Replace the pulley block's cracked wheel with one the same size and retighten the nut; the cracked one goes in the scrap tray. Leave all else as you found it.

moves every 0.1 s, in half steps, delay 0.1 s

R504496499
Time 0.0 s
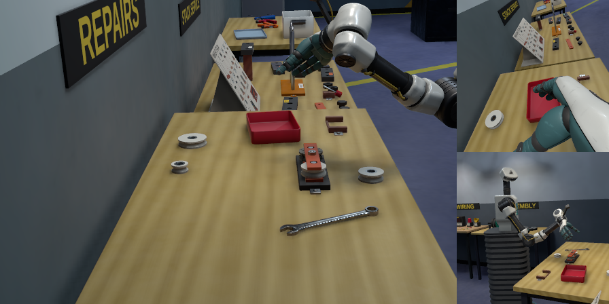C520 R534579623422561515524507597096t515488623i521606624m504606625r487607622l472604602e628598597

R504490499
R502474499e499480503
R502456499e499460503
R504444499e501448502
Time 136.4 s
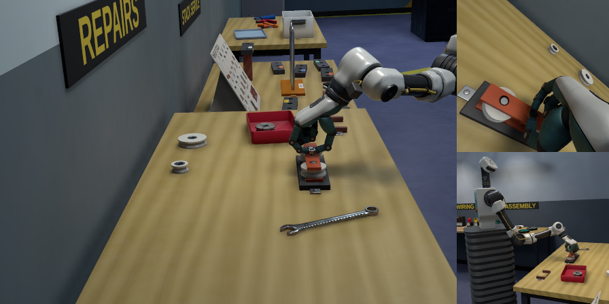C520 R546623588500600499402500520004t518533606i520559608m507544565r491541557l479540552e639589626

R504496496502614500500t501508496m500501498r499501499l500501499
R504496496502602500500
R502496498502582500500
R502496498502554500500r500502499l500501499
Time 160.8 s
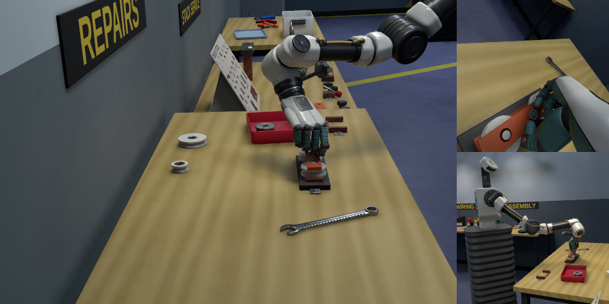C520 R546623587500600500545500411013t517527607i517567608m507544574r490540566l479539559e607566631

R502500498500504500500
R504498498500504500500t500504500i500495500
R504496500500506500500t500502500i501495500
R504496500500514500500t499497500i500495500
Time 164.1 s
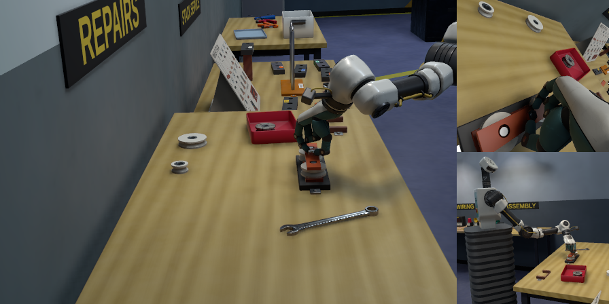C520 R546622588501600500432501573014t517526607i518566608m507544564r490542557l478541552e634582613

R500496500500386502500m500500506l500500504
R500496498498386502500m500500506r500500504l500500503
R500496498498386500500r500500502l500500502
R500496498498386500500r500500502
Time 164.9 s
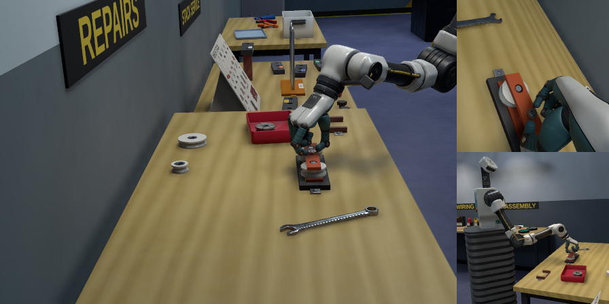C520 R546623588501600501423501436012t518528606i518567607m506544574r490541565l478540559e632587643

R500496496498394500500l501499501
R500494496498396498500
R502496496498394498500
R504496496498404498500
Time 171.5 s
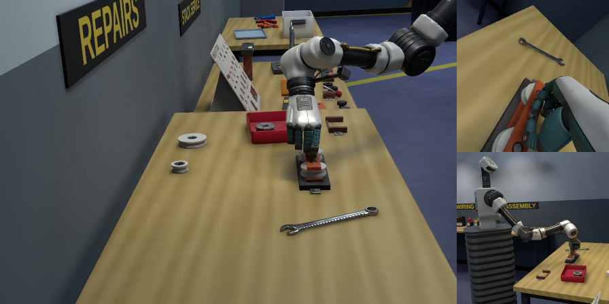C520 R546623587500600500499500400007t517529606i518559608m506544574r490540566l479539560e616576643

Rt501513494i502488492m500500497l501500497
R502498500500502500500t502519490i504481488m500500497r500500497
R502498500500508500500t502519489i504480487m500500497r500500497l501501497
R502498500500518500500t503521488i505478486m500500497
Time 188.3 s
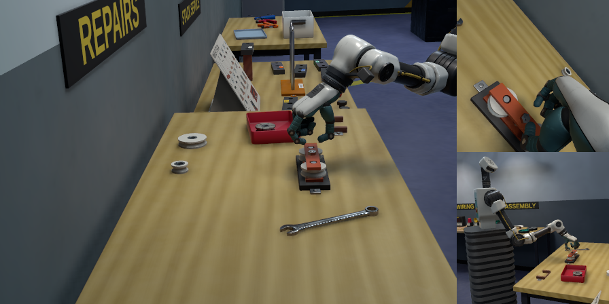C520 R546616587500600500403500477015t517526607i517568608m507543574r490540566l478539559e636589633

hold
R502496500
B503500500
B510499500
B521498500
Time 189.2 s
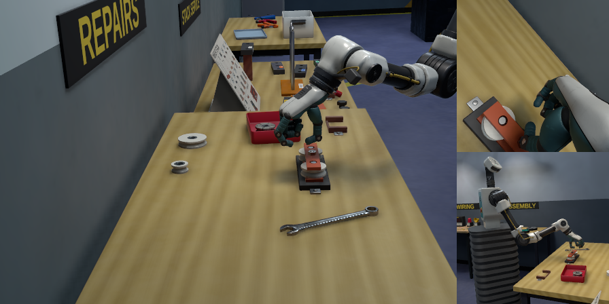C520 R536616580500600499403499477015t517526607i517568608m507543574r490540566l478539559e626589626

B536497499
B528498500
B518498500
hold
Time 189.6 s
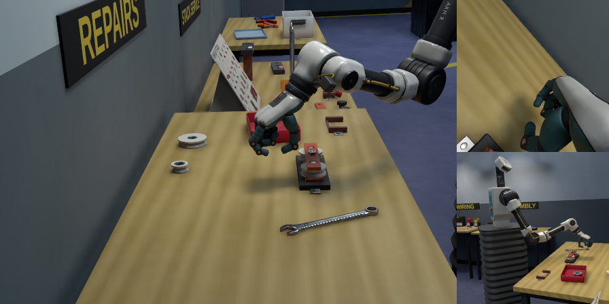C520 R523616571500600500403500477015t517526607i517568608m507543574r490540566l478539559e614589617

hold
hold
hold
hold
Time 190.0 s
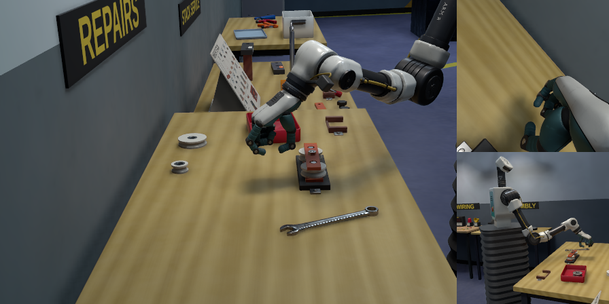C520 R523615571499600499403499477015t517526607i517568608m507543574r490540566l478539559e613589617

hold
hold
hold
hold
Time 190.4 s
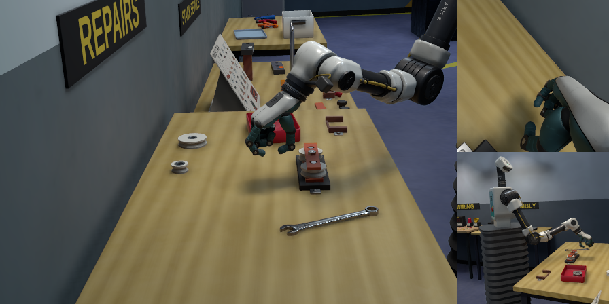C520 R522616570500600500403500477015t517526607i517568608m507543574r490540566l478539559e613589616

hold
R509496489500488500500
R512496477500476500500
R517496467500468500500
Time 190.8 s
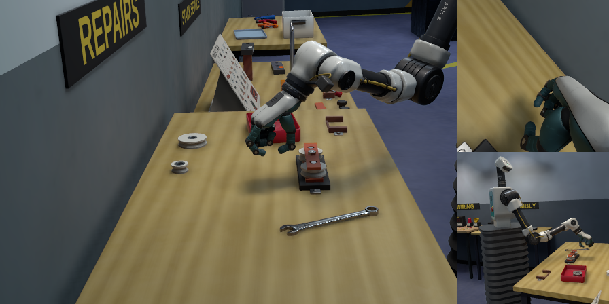C520 R523616570500600500403500474015t517526607i517568608m507543574r490540566l478539559e613589616

R519496464500464500500
R520496462500464500500
R519496464500464500500
R519496464500462500500
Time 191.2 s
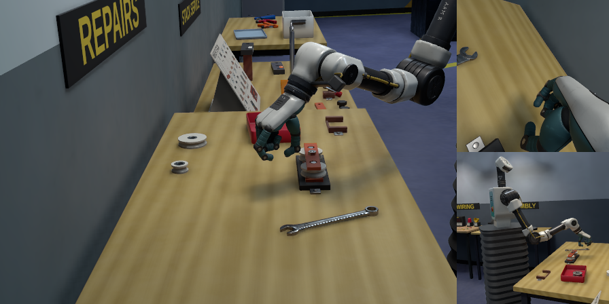C520 R526616562500600500412500452015t517526607i517568608m507543574r490540566l478539559e613589614

R521498464500462500500
R521498464500462500500
R519496464500462500500
R519496464500462500500
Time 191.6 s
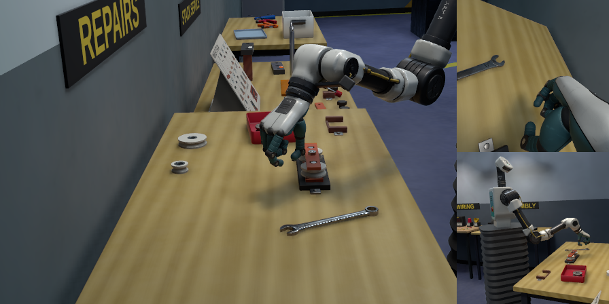C520 R530616555500600500428500430015t517526607i517568608m507543574r490540566l478539559e612588612

R519496464500462500500
R519496464498464500500
R519496464498464500500
R521496464500462500500
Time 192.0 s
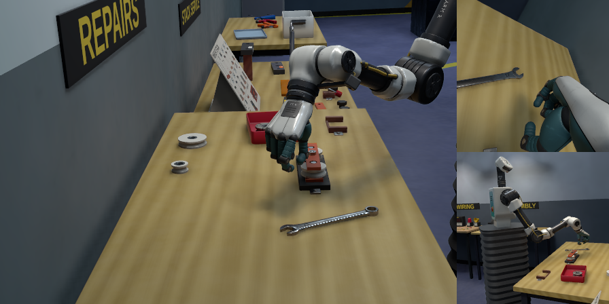C520 R533616548500600500450500414015t517526607i517568608m507543574r490540566l478539559e610586608

R521496464500462500500
R521496464500462500500
R519496464500462500500
R519496464500464500500
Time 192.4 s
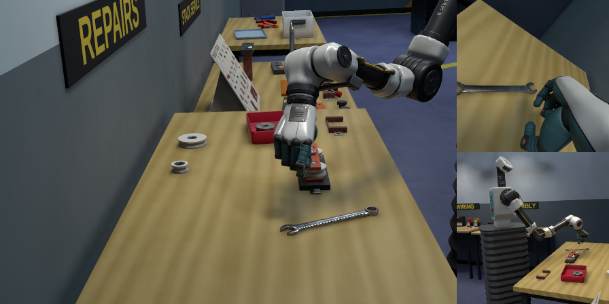C520 R537616540500600500475500403015t517526607i517568608m507543574r490540566l478539559e607584603

R519496464500464500500
R519496464500464500500
R519496464500462500500
R521496464500462500500
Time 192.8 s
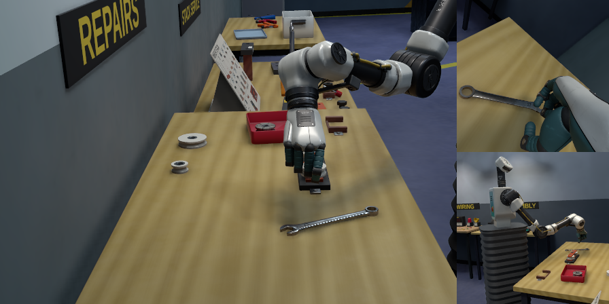C520 R540616532500600500501500400015t517526607i517568608m507543574r490540566l478539559e604579597

R521498464500462500500
R519508466500464500500
R517522471500470500500
R512538481500482500500
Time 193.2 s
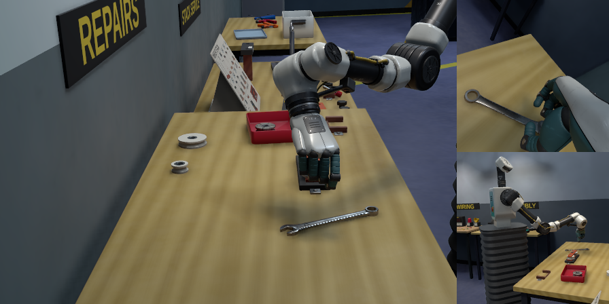C520 R544617525500600500528500404015t517526607i517568608m507543574r490540566l478539559e601573589

R507544493
R502530500
R502510502
hold
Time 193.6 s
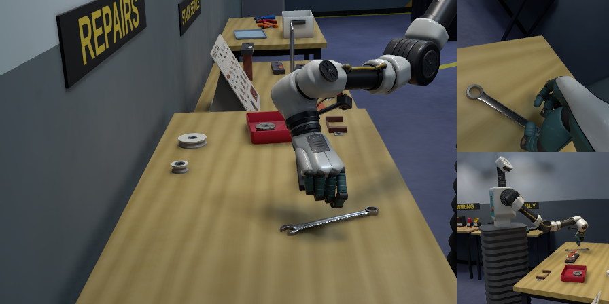C520 R545625523500600501535500406015t517526607i517568608m507543574r490540566l478539559e600570586

hold
hold
R504512500
R504528500
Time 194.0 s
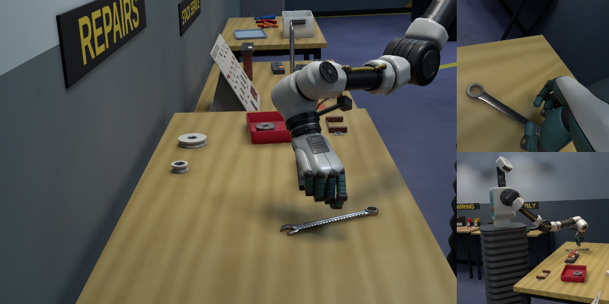C520 R545625523500600500535500406015t517526607i517568608m507543574r490540566l478539559e600571586

R504536500
R502534498498498500500
R504530498
R504522500
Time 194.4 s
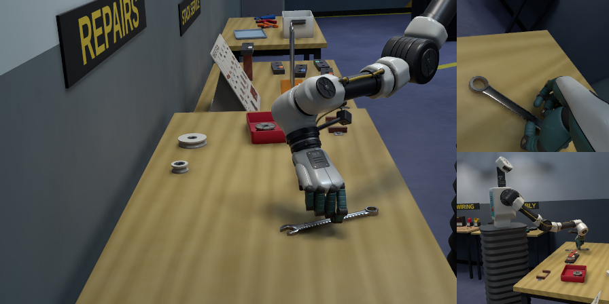C520 R545633523501600500536500407015t517526607i517568608m507543574r490540566l478539559e599569586

R504510500
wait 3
Ri500501500
Rt501505500i501495500
R502498500
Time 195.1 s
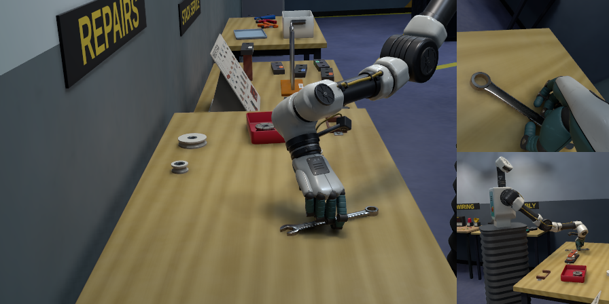C520 R545635523500600500536499407015t517526607i517568608m507543574r490540566l478539559e599569585

hold
Ri500495500
Ri500495500
Rt500502499i500495500
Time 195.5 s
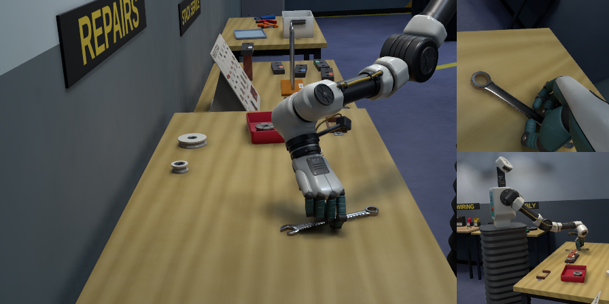C520 R545635523500600500536500407008t518530607i518563608m507543574r490540566l478539559e598568585

Rt500503499i501495500
Rt500500499i500499499
Rt501504498i501496498m500500498r500500498l501500499
Rt501509496i502492495m500500497r500500497l501500497
Rt501510495i502491495m500500497
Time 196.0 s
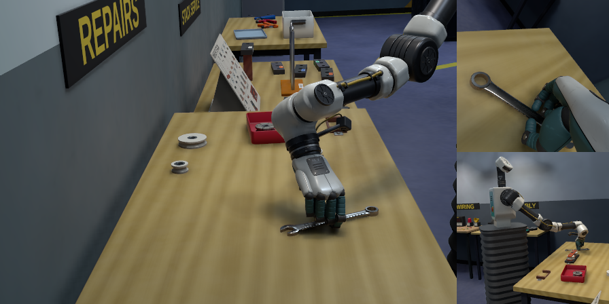C520 R545635523500600500536500407005t518531606i518559607m507543573r490540566l479539559e598568585

Rt501510496i502490495m500500497r500500497
Rt500508497i501491496m500500497r500500497l500500498
Rt500505499i500493498m500500497l500500498
Rt500502500i500496499m500500497r500500497l500501498
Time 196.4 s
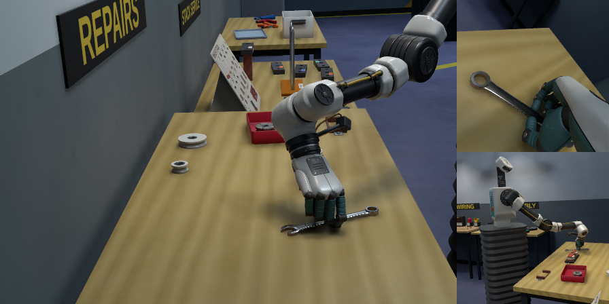C520 R545635523500600500536500407003t518533605i519559607m507543569r490540562l479539556e598568585

Rm500501499r499501499
hold
Ri500495498m500500501l500500501
R504492500
R504476500
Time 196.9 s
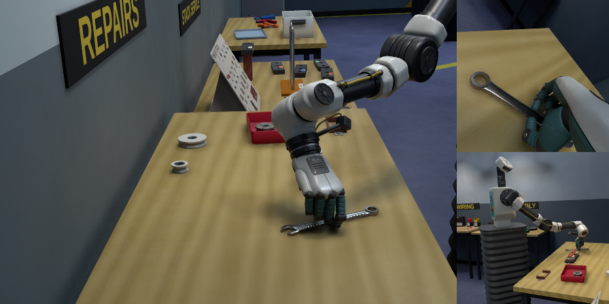C520 R545635523500600500536500407003t518533606i519559608m507544567r490541560l479540554e598568585

R504452500
R502426500t500503498m500500501r500500501l501500501
R503416512i501495497
R505422537502496500500t500504497r500501500l501500500
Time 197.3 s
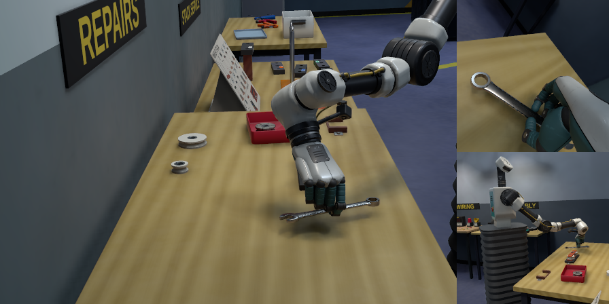C520 R545627523500600500536500407003t518533607i518558608m507544568r490541561l478540555e600571587

R506444565502492500500t500506497i501493496m500500499r500501499l500500499
R508470589500488500500
R507492603500486500500t500508496i501492496m500501498r500500498l500500499
R508498607500486498500
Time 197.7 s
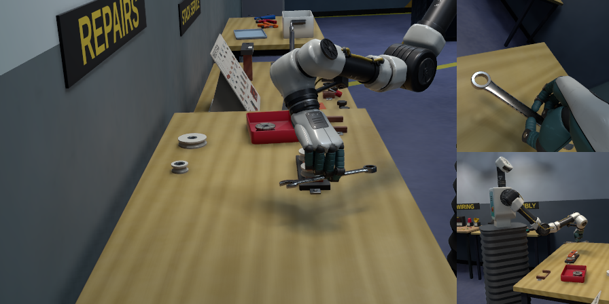C520 R546616535499600500540500408003t518533607i518558608m507544568r490542560l478540555e601576596

R508498607500486498500t501509495i502491495m500501498r500501498l500501498
R509498605500488500500
R507498605500488500500t501511495i502490495m500500498r500501498
R509496605500486498500
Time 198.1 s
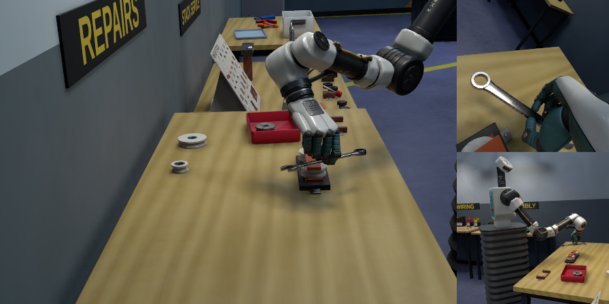C520 R547616559499600500549500413003t518533607i519557607m507545566r490542558l478541553e599582621

R509496605500486498500t500507496i501494497
R509498605502486500500t500505497i500497499m500500501r500500501l501500501
R506498607502488500500m500499503r500499502l501499502
R507496605500488500500
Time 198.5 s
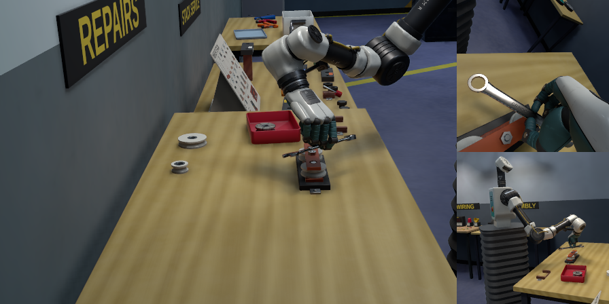C520 R548616578499600500557500418003t518532608i519557607m507545565r490542558l478541552e597579639

R507496601500488498500m500500503r500499502l500499502
R508496595500488498500
R507506575500490500500
R504520543500494500500
